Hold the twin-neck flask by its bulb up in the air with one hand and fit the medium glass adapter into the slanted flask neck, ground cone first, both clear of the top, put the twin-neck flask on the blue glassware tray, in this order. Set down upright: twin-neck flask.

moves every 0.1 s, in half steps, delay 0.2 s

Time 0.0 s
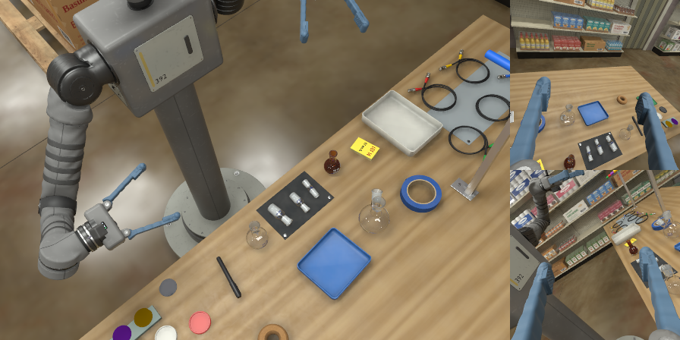C558 R423727382578507562554541427124e335772398 L527682450519529406403493479124e531696586

hold
R504504501499502502500 L505502495501498502500
R514510505500504506492 L513506486503496505500
R530522511498508515500 L527516468509490512500
R548534516496512526493 L542528446516482521500
R565546518495516535500 L553540426520476528500
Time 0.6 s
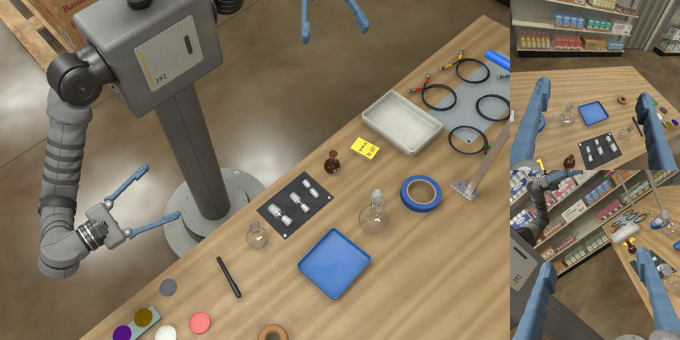C558 R425728383579509561552542426116e335772398 L529683448520531407403491477124e534698582

R577556517492520539493 L555550411523470531500
R585562509492524541500e521492478 L551560402525466533500
R590564497490526542493e531488469 L545568397525464531500
R598566487490528542500e544486462 L537574395525462531500
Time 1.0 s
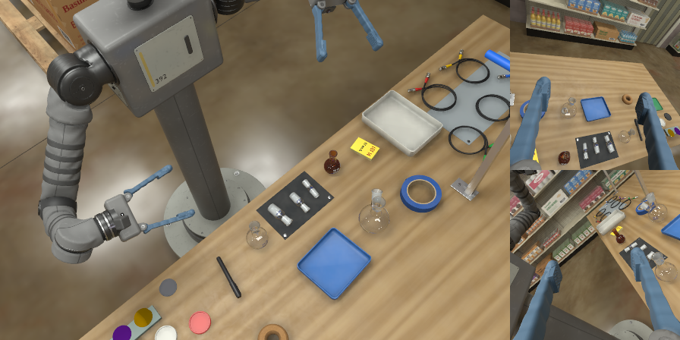C558 R436736386580527553536548420102e336771396 L538690436526545414410479462124e547707556

R603566483490528542493e554480455 L529582399524462529500
R608566486490530542500e566480454 L514592412522460527500
R611566491490532542493e577482455 L502602427521458525500
R612564502490534540500 L484612448521456525500e498486407
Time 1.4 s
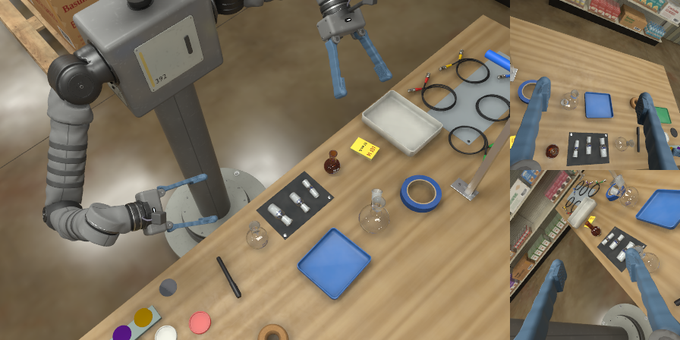C558 R452747384578548540513550414088e344768389 L543702420532560427424471442124e552707532

R611562512489534538493 L473618468521456524500e496470429
R608560525489534536500 L467620486520456522500e495460441
R603558537489536536493e600470465 L466618497520456520500e492458446
R594556550489536536500e597454458 L472612495520454520500e491460440
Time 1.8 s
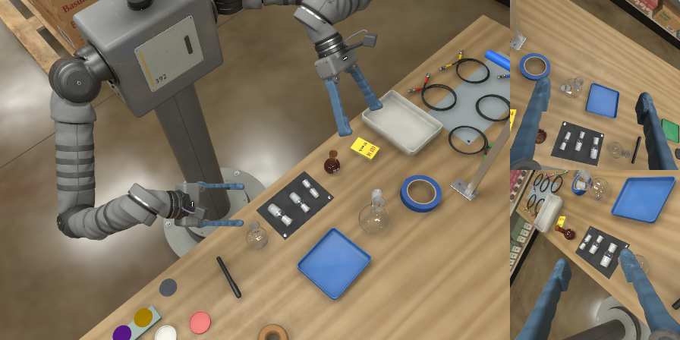C558 R472758386570568522484544412069e359765383 L539722413539574445446470421124e551704518

R579556558486538535493e595438452 L482606486519454518500e486462429
R563556566486538533500e596430454 L492598471519454518500e480462416
R549554570486538533493e598416456 L501594458519452516500e473464406
R539552570485538531500e605390452 L507588448518452514500e464468396
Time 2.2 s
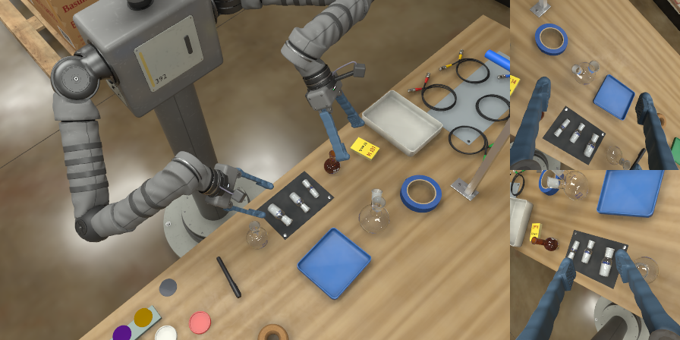C558 R484767396558581503459533415055e374757377 L536739410543583464471474408124e549698507

R535552563485538531493e617368457 L510586444517452510500e457472391
R540556551483538529500e630366474 L512586443517452508500e450486387
R550560541483538529500e643382502 L513588441516452506500e443494387
R560568530484536527500e646412528 L517592440516454506500e437512386
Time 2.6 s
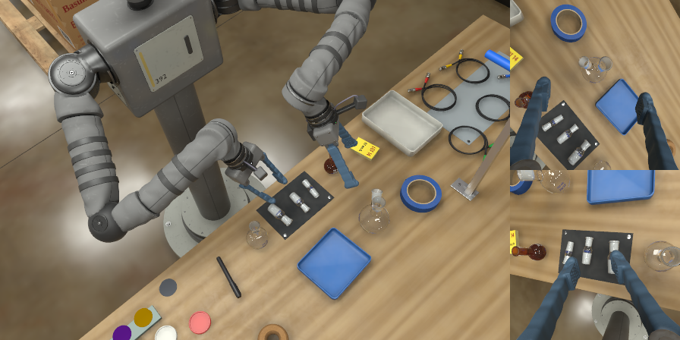C558 R491776406543589486438518423046e392739371 L538753401545588484499483401124e543693490

R564574524485532522500e639438548 L521594437514458505500
R558570518486526518500e613456551 L519584445511466503500
R545556513489518513500e586466544 L515566457506474500500
R529536507494512508500e553476529 L509542473504484499500
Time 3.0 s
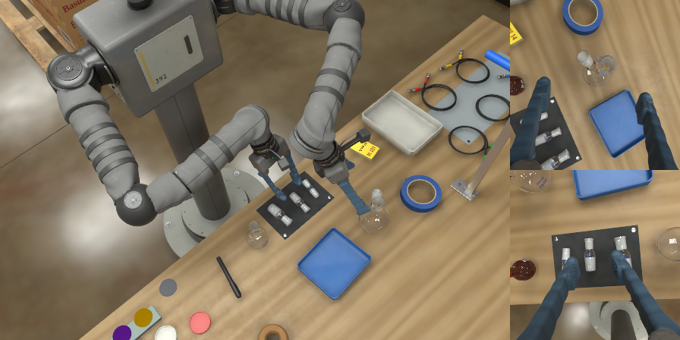C558 R499786409529592473425504434046e414727376 L541766393544590501520491402124e533696473

R514520505e524486514 L506522484
L502510493
hold
hold
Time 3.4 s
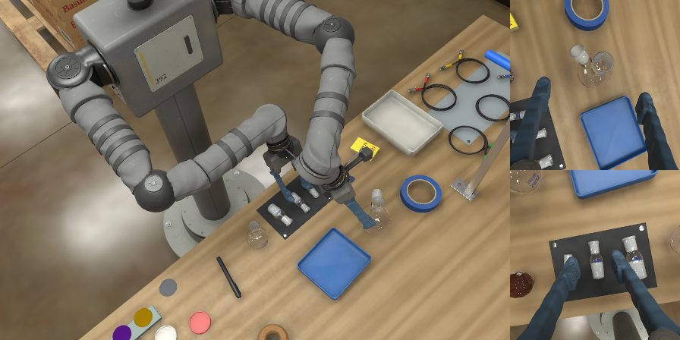C558 R503790410524592469422500438046e421724380 L542771389544590506527493404124e529700467

hold
R501506498500500500497 L506514500
R503516495500500500489e500498500 L513530503499498502491
R508532490e500498500 L528562505
R510544485e502498501 L541590508499496504483
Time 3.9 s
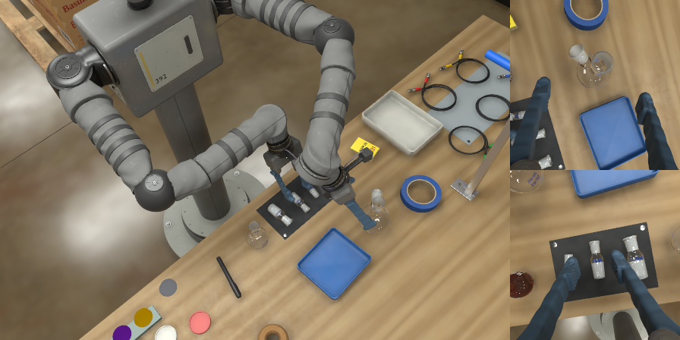C558 R503791410525592469422500438046e421724380 L542772389544590505526493404124e529701467

R513554480e505500503 L550612510
R513558480e505500505 L556620510501498502497
R514554482e507496504 L552612509e494560502
R512544484e509492504 L545596507e494546500
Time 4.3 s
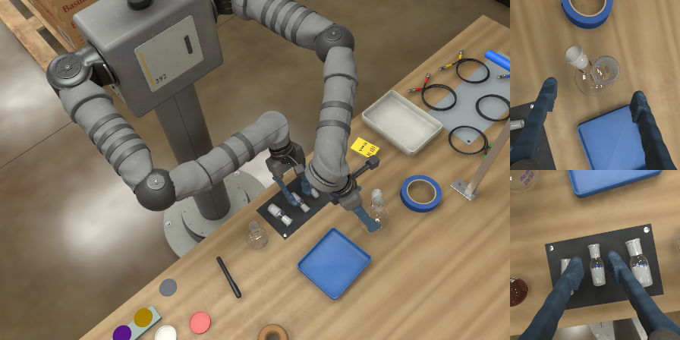C558 R505799407524592469422499438035e422724381 L550788391542591506529493404104e530711468

R510530489e507488502 L532568504
R504520493e506486500 L519540503
Re502490499 L509520502
hold
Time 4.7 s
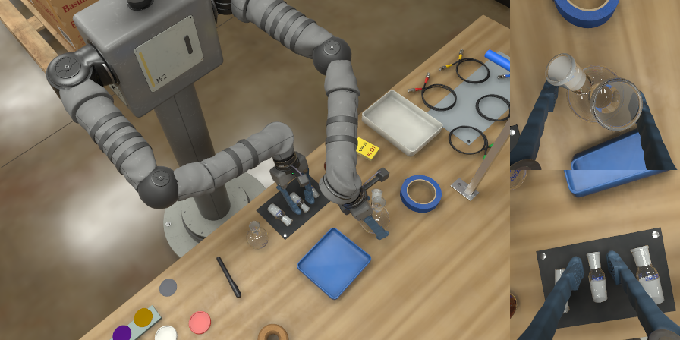C558 R507805405524592469422500438035e423723382 L556801392542591507529494404104e528717467

hold
R502502499502500499465 L502500499500500500464
L500500500
hold
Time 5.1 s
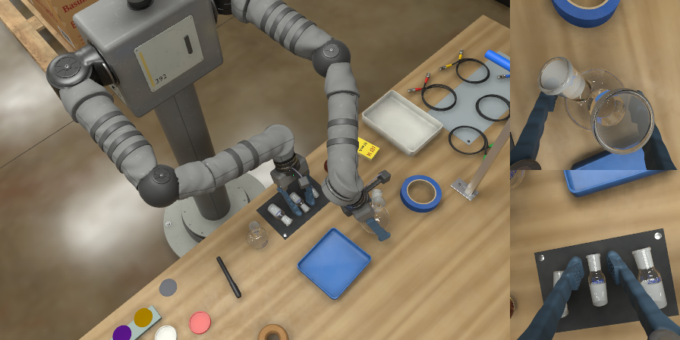C558 R507805405525592469422500438035e424722382 L556802392542590506529493404104e528718468

hold
R500500500
hold
hold
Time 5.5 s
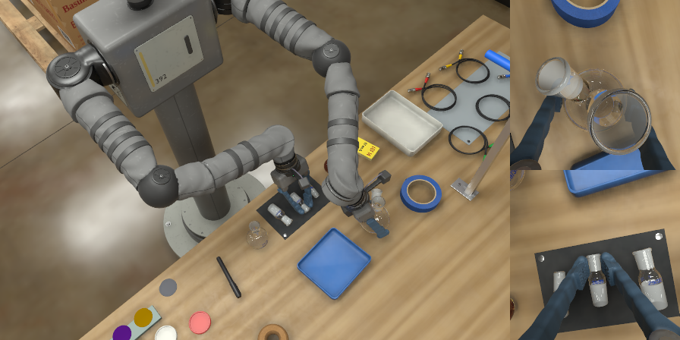C558 R507806405525592470422500438017e423722382 L556802392542590506529493404083e528718468

hold
R499490498502498499500e497486495 L501490502498504501500
R498476494503494497500e490472486 L499480504499508502500
R499452488509488496500e474454472 L498462509496518507500
R502432483514480492500e456452458 L493450514495528512500
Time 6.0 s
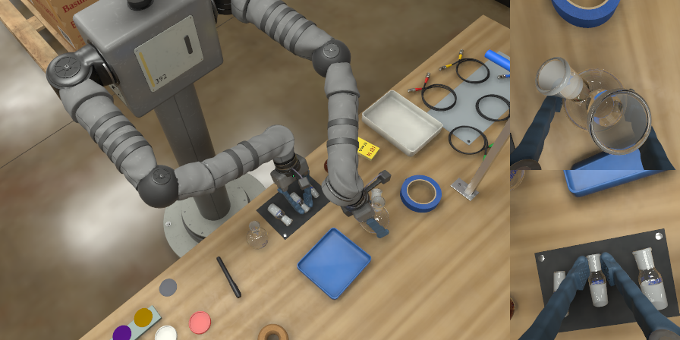C558 R507805405525592470422501437016e423721381 L556802392542591506528493404082e529717469

R503420481520474491500 L491446521491536515500
R505414478524468488500 L488448524490544515500
R507414480525466485500 L484454525490546515500
R509418481525464483500 L479460524490548515500
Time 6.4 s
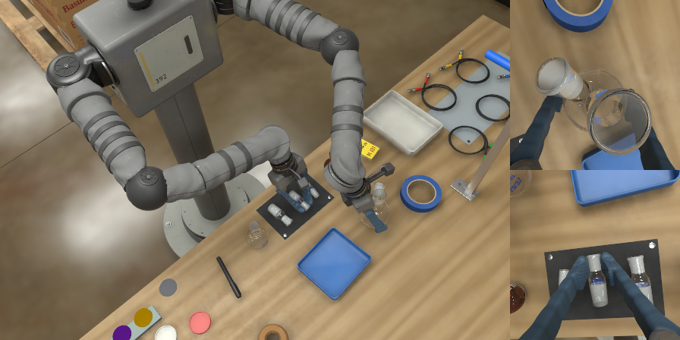C558 R507793402532593482431510428016e415714374 L555793395536593495511490401082e538712479

R512422482525464483500 L477464523487548514500
R512426484524464481500 L475468523487548514500
R515428486524464481500 L473470524485550512500
R517430487524466479500 L469472523484550510500
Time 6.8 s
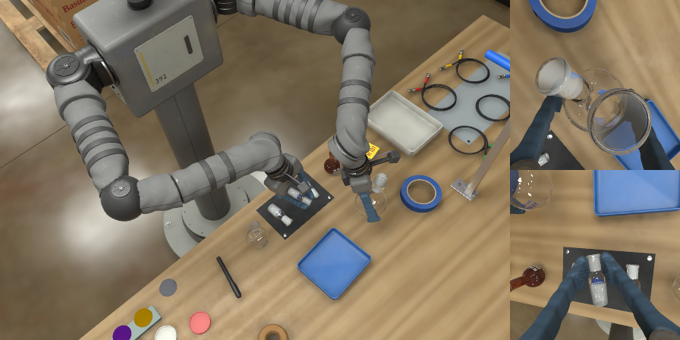C558 R508782400541591499445524420016e404712368 L552788398528594482489485402082e545710493

R520430489523466477500 L466474521481550507500
R523432492523466475500 L464474520481548507500
R525432493523466475500 L459474519481548505500
R528436497522466474500 L457474517478548504500
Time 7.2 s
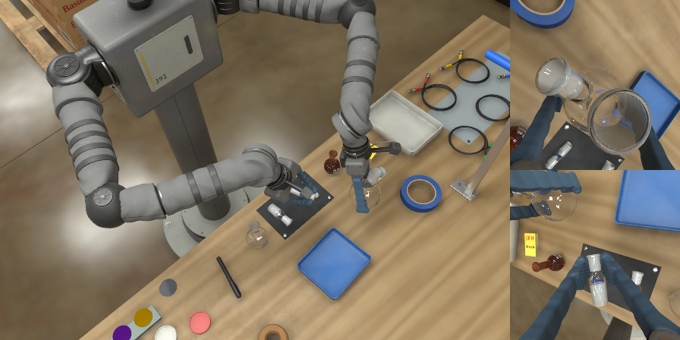C558 R511771398549585519465539415016e398714366 L547784401516593467464475410082e549711506

R529436501522468474500 L453474519478548502500
R532438502521468472500 L451474517476546502500
R535440505521470470500 L446474516475546500500
R537442509521470470500 L444474515473544501500
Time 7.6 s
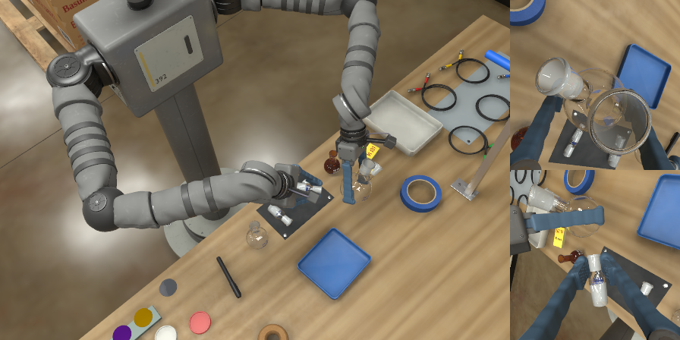C558 R515761397554575538486553416016e397717366 L540780404505589454442465426082e551713517

R540444512522470467500 L440474514472544497500
R543444515522472467500 L436474515472544497500
R548448518522472465500 L431472512470544496500
R551450522520474466500 L426472511470542496500e498508546
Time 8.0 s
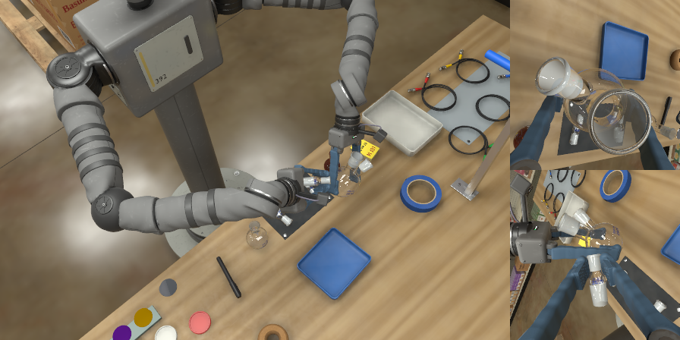C558 R522750399557558558512564424016e402722369 L530775407491581441425456451082e551715527

R557452526519474464500 L420472511467542494500e499508542
R560454530519476464500 L415472508467540492500
R562458533519478464500 L411472507467538492500
R563462535520480466500 L415472506469534492500
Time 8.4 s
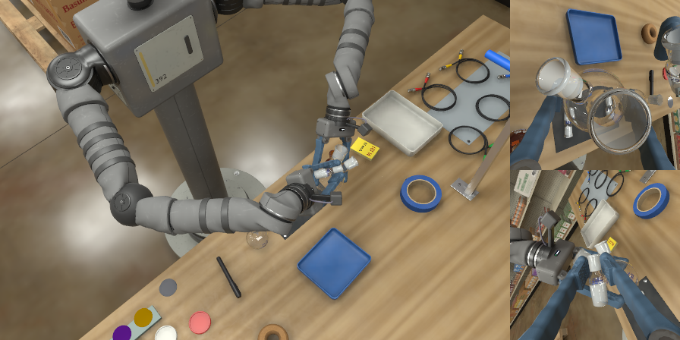C558 R531743403557540572535567435016e412725375 L518771408479570432415453477082e551716533

R551472530516484473500 L429478504474528494500
R537480523511488480500 L447484504480520495500
R520488513 L468492502
R510494508
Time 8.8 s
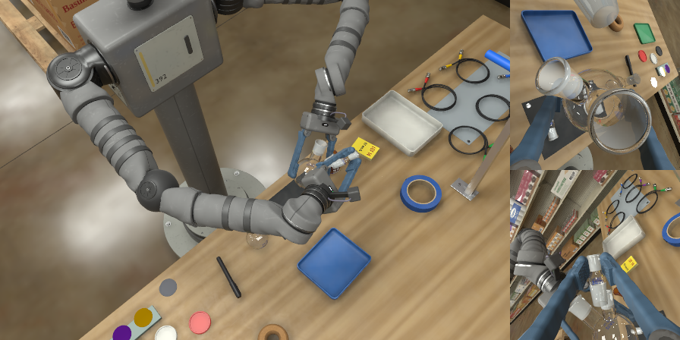C558 R539738408555525580551566445016e425725384 L507768409471561427411455497082e550719536

R505496503501500498500 L494498500498502501500
hold
R500500500
hold
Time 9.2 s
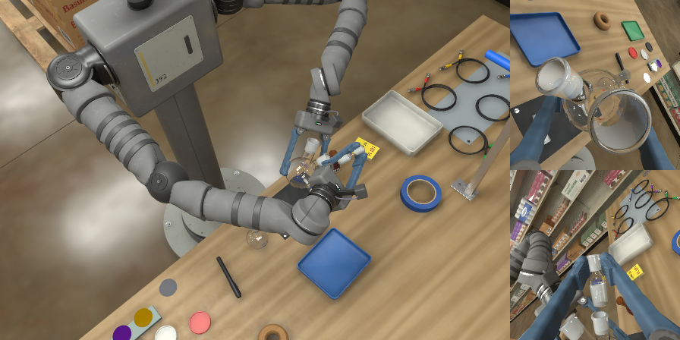C558 R540737409554521581554565447016e427725386 L504767409469559425411455502082e550719536

hold
hold
R500506508
R499514519502500501500
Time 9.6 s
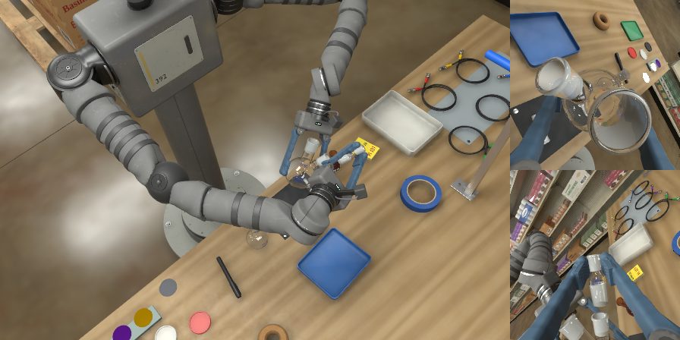C558 R540737409554521581554565447016e427725386 L504767409469559425411455502082e550719536

R495524535504500501500
R488530542507502502500
R483532539506502500500
R479530530
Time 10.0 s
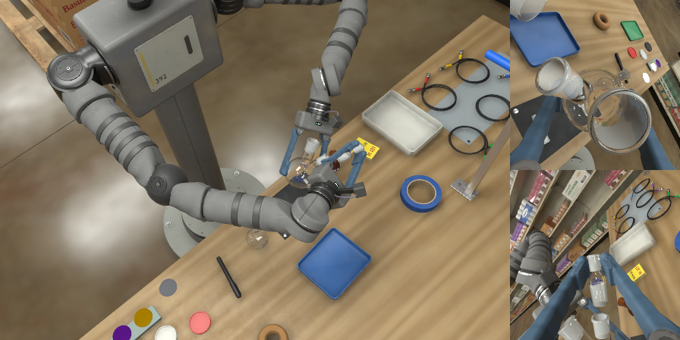C558 R540740413554520582554566448016e425729385 L504767409469559425411455502082e550719536

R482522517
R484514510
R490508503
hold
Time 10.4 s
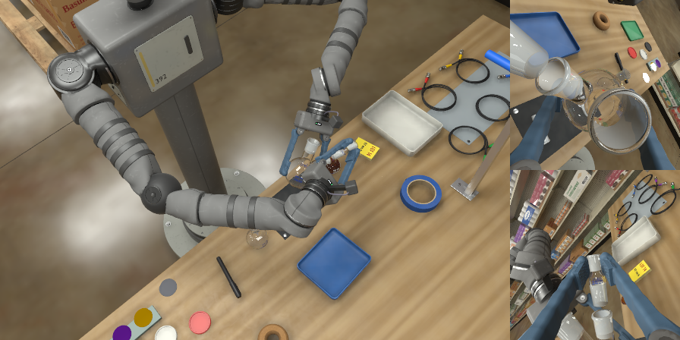C558 R537744417555519581553567449016e420735384 L504767409469559425411455502082e550719536

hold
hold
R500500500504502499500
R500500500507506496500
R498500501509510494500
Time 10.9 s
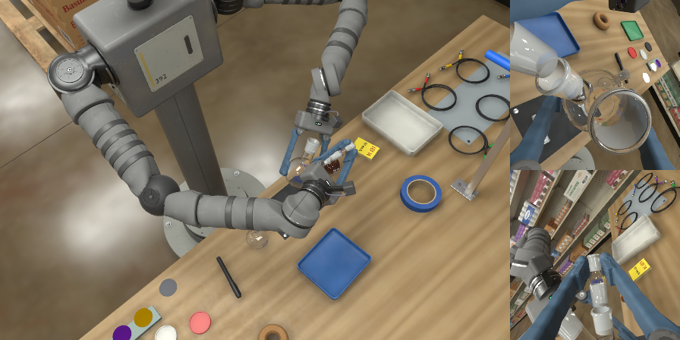C558 R536744417555518582553568449016e419736383 L504767409469559425411455502082e550719536

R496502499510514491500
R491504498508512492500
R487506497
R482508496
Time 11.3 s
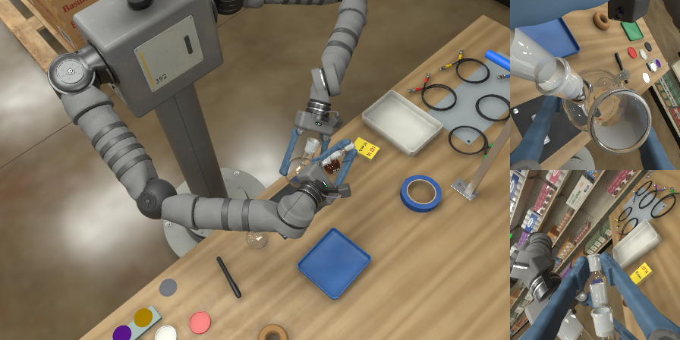C558 R536745417560513579552568449016e415741383 L504767409469559425411455502082e550719536

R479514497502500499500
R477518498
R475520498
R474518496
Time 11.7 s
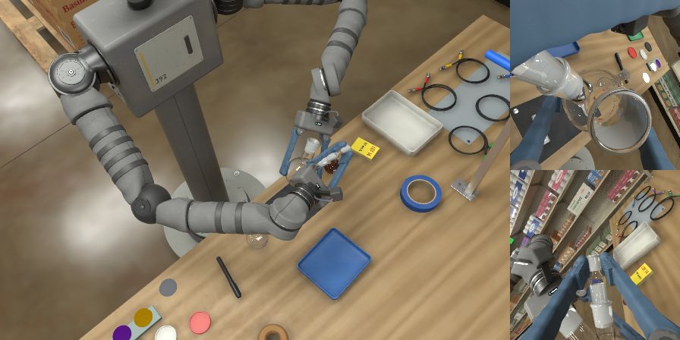C558 R532747416562511578553568449016e411745382 L504767409469559425411455502082e550719536

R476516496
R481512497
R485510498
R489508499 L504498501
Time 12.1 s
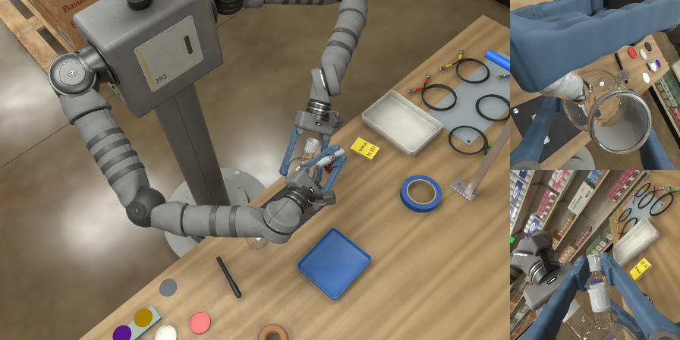C558 R529749416561510578553568449016e407747381 L504767409469559426411455502082e550719536

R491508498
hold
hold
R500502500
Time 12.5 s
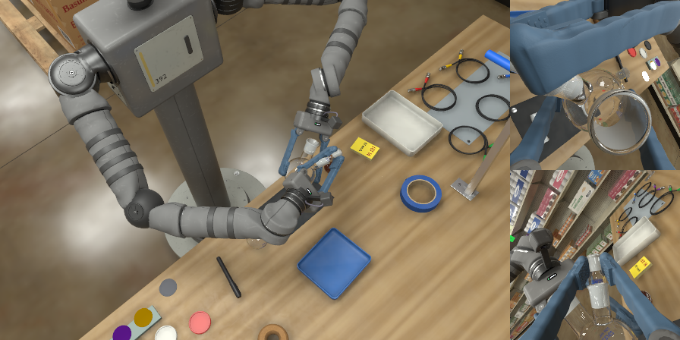C558 R528749416561510578553568449016e407748381 L503767409468559426411455502082e550719536

R502498499
R506496500
R506496500
hold
hold
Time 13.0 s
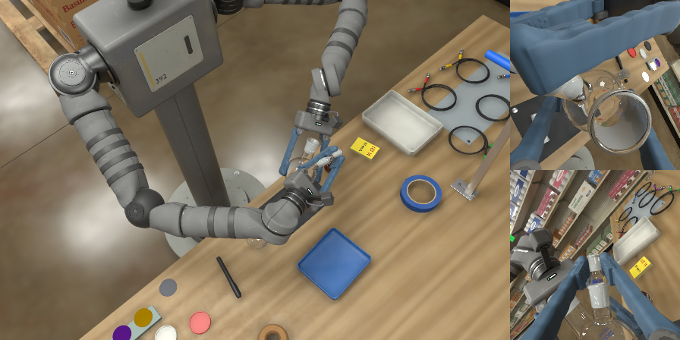C558 R529749416561510579553568449016e407747381 L504767409468559426411455502082e550719536

hold
R502498499501502502526 L500500500499498498500
hold
hold
hold
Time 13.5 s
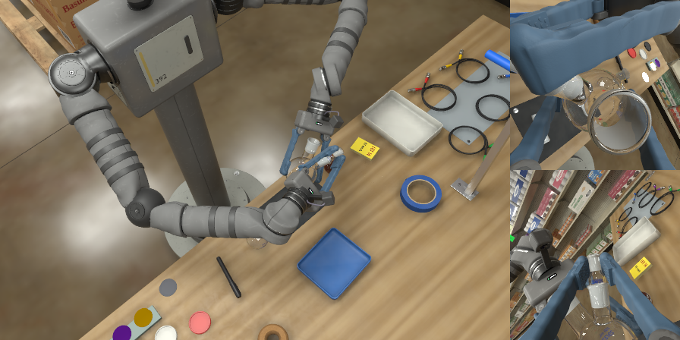C558 R529749416561511578553568449019e408747381 L504767409469559425411455502082e550719537

hold
hold
R498502499
R494500493
R488498485
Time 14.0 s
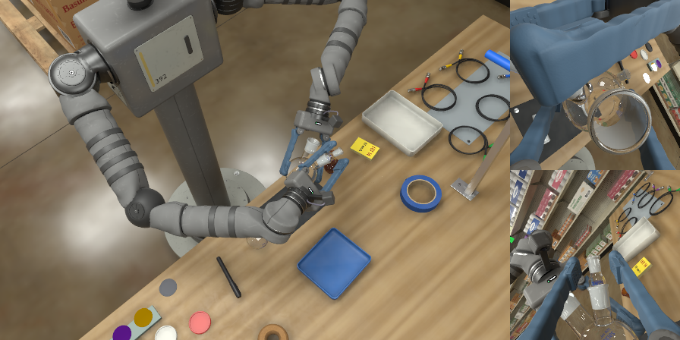C558 R529749416562511578552568449042e407747381 L504767409469559425411455501082e550719537

R470496466499500502500
R453494446497502505500 L501500498
R429494426492506510500 L505504486503498497500
R411494414488510518500 L513512472507496494500
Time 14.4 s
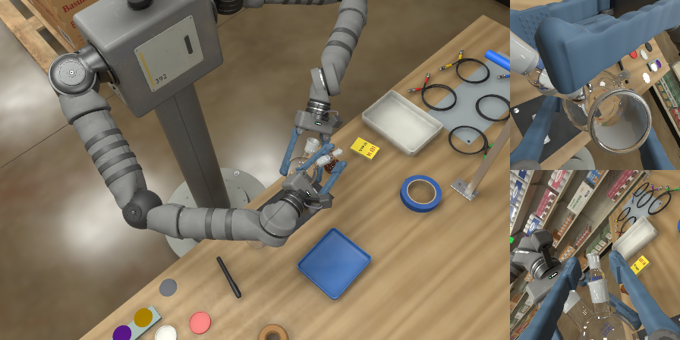C558 R524748410562513577551569448042e404746379 L504767409469559425411455501082e550719537

R399494407485514522500 L525524444516492490500
R392494404482516527500 L536536416523486484500e502490388
R390496403481518530500 L544544393530482480500
R388496403479518530500 L551550381533480475500
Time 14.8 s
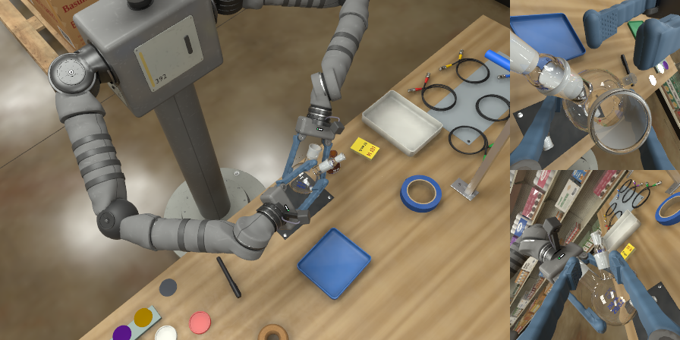C558 R509747395566526571538569439042e388741370 L508771400476566429409460494082e551719527

R388496403479520530500 L556552374534478472500
R386496404479520530500 L558552373534476472500
R385496402481522530500 L556554374534476472500
R387494401481522530500 L553556379532478473500
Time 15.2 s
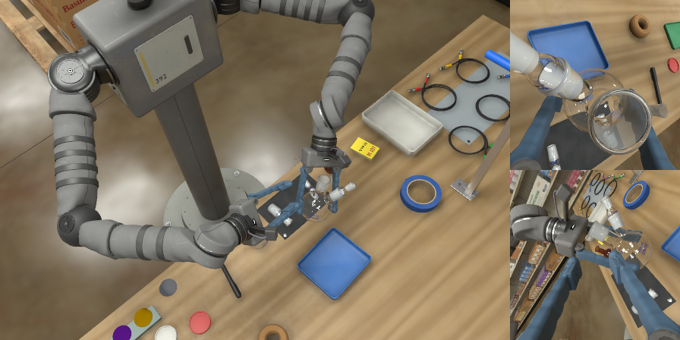C558 R494747382567542561522567429042e370731364 L516779383490579440406473480082e547717501

R391496407481522530500 L546560393529480476500
R400496412482520527500 L540560409524484479500
R420496432485516521500 L529552437514488484500
R444498451490510515500 L518542458508492490500
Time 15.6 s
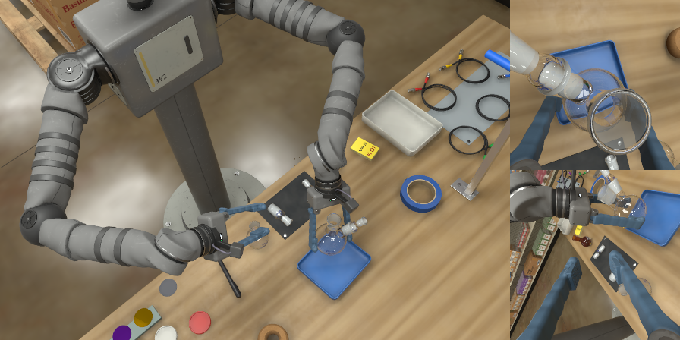C558 R475746365566560546501560420042e355721362 L524789364507589455407490466082e535715476

R466498474 L511526479
R484498488497502505500
L503504497501500498500
hold
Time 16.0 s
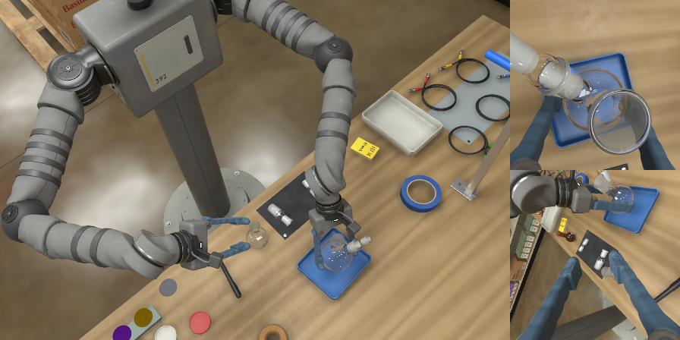C558 R469746360564564542495557418042e350718362 L526793360511590457407494463082e529717469

hold
L500498500500500500500
L500502500
L500508500
L500520500
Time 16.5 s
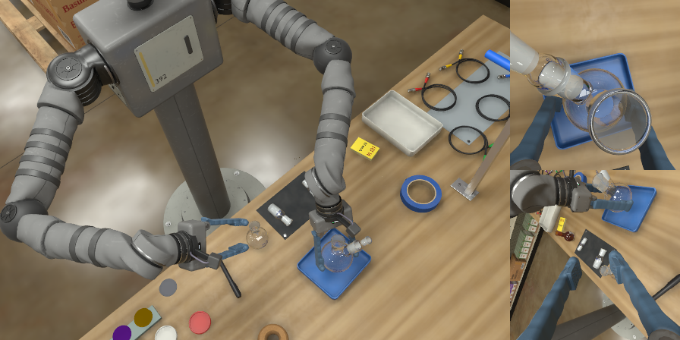C558 R469746360564565541495557418042e350717362 L526793360512590458407495463082e529717468

L500530500502500501500
L500536500
L498534501
L500526500
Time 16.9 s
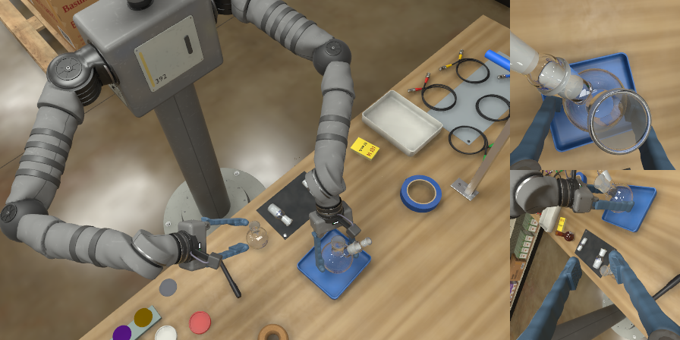C558 R469746360564565541495557418042e350717362 L526797360511590459407494463082e528719467

L500516500
L500510500500500500520
hold
hold
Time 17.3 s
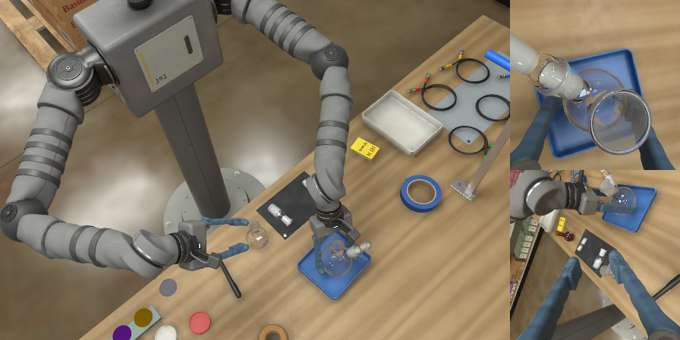C558 R469746360564565541495557418042e350717362 L526801360511590459407494463082e527721467

hold
hold
hold
hold
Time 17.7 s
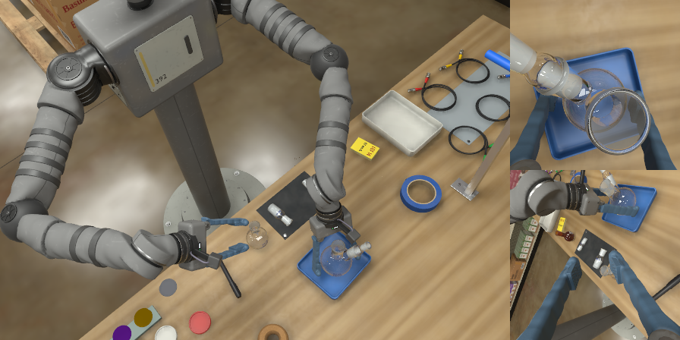C558 R469746360564565541495557418042e350717362 L526801360511591459407494463102e527721467

hold
L499492504
L499480511
L497456519
L492432531500500500503
L488406540
L487390551500500500507
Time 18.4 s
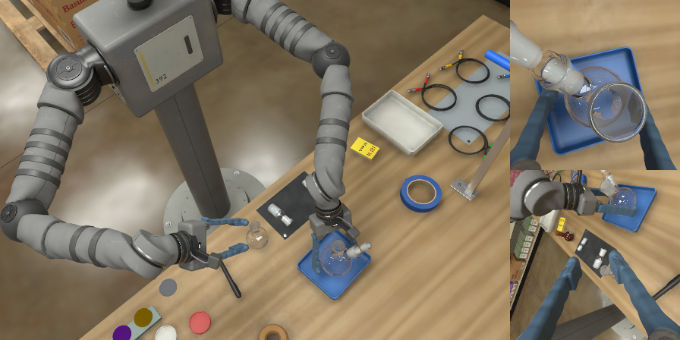C558 R469746360564565541495557418042e350717362 L526798362511590459407494463102e530718470

L485382554e541416547
L485384554
L489406544
L492432533
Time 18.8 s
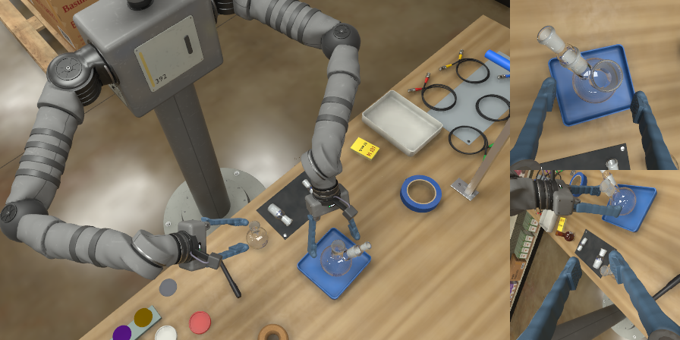C558 R469746360564565541495557418042e350717362 L523781369512590458407495463109e537706477

L495462520
hold
hold
hold
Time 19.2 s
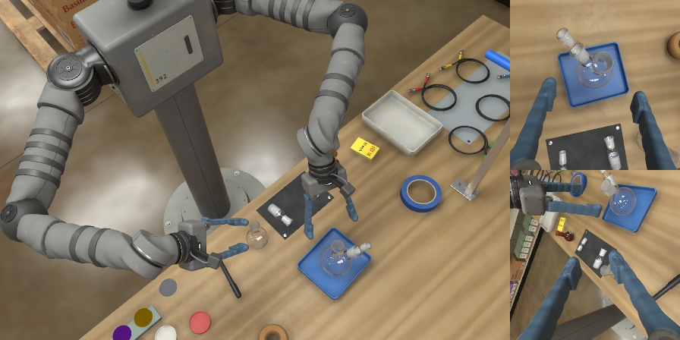C558 R469746360564565541495557418042e350717362 L522770374511590458407495463109e539700481

hold
hold
hold
hold
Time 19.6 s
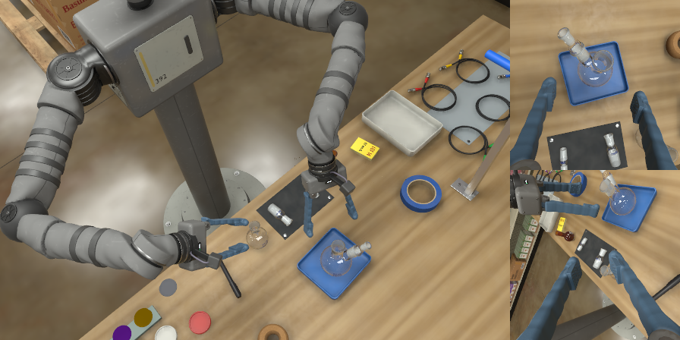C558 R469746360564565541495557418042e350717362 L522769374511590459407494463109e539700481

hold
hold
hold
hold
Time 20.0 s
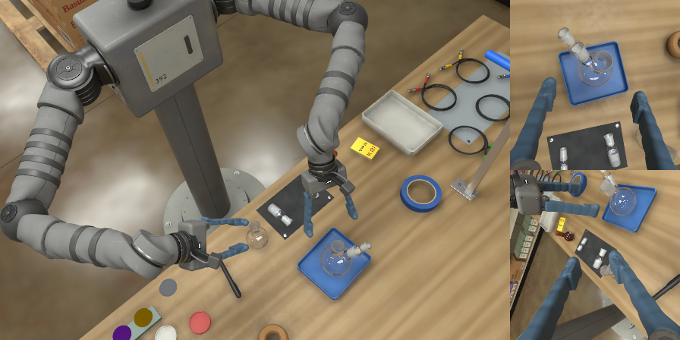C558 R469746360564565541495557418042e350717362 L522769374511590459407494463109e539700480

hold
hold
hold
hold
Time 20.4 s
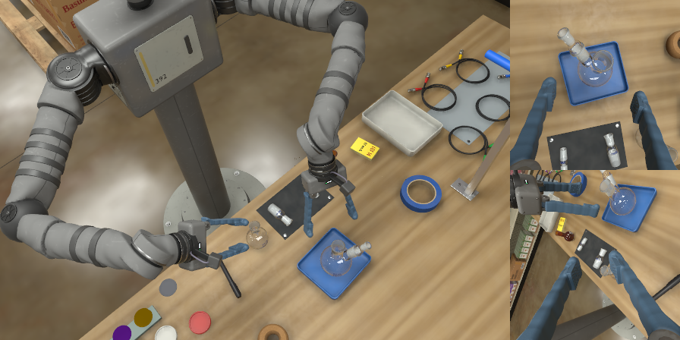C558 R469746360564565541495557418042e350717362 L522769374511590459407494463109e539700480

done
